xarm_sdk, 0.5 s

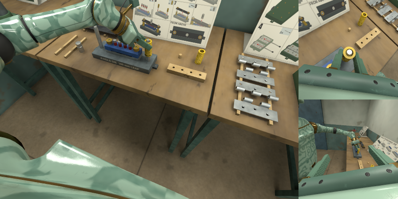R 453 -259 1231, 2 100 -9, 95 1 30, 110. L 609 229 968, 45 -54 -71, -76 -65 0, 30. Base. Camera 143 27 1330, 51 21 -84, 38 -92 0
right.set_servo_cartesian([453.0, -259.1, 1230.6, 107.4, -71.6, 162.5])
right.set_gripper_position(850)
left.set_servo_cartesian([609.2, 229.2, 968.0, 179.8, -44.7, -49.5])
left.set_gripper_position(232)
base.move(0.0, 0.0, 0.0)

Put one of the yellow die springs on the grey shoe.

left.set_servo_cartesian([608.8, 230.0, 933.2, 179.9, -44.8, -49.7])
left.set_gripper_position(189)
base.move(-0.1, -0.1, 0.0)
